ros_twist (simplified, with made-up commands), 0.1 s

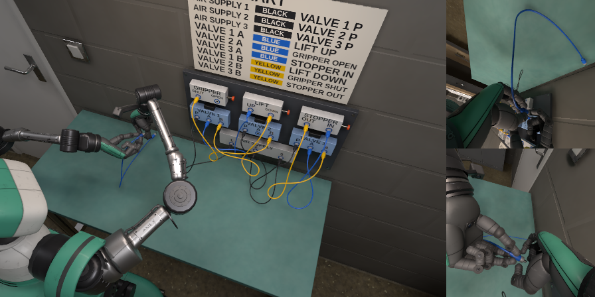R 543 -107 226, -25 -20 -95, 45 84 -30, 12, tips 18 28 106, 18 66 107, 6 43 70, -10 42 60, -22 40 55. L 522 -93 241, 90 -44 -5, 30 51 81, 3, tips 15 -39 125, 25 -59 126, 6 -55 126, -10 -43 56, -22 -42 51. Base. Camera -19 -619 1104, 56 21 -80, 34 -94 -1

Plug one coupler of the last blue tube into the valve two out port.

right_twist: {linear: {x: 0.000, y: 0.000, z: 0.000}, angular: {x: 0.00, y: 0.00, z: 0.00}}
right_gripper: {position: 0.012}
right_thumb: {thumb_x: 0.000, thumb_y: 0.000, thumb_z: 0.000}
right_index: {index_x: 0.000, index_y: 0.000, index_z: 0.000}
right_middle: {middle_x: 0.000, middle_y: 0.000, middle_z: 0.000}
right_ring: {ring_x: 0.000, ring_y: 0.000, ring_z: 0.000}
right_little: {little_x: -0.009, little_y: 0.008, little_z: 0.000}
left_twist: {linear: {x: 0.000, y: 0.000, z: 0.000}, angular: {x: 0.00, y: 0.00, z: 0.00}}
left_gripper: {position: 0.000}
left_thumb: {thumb_x: 0.000, thumb_y: 0.000, thumb_z: 0.000}
left_index: {index_x: 0.000, index_y: 0.000, index_z: 0.000}
left_middle: {middle_x: 0.000, middle_y: 0.000, middle_z: 0.000}
left_ring: {ring_x: 0.000, ring_y: 0.000, ring_z: 0.000}
left_little: {little_x: 0.000, little_y: 0.000, little_z: 0.000}
cmd_vel: {linear: {x: 0.000, y: 0.000}, angular: {z: 0.00}}
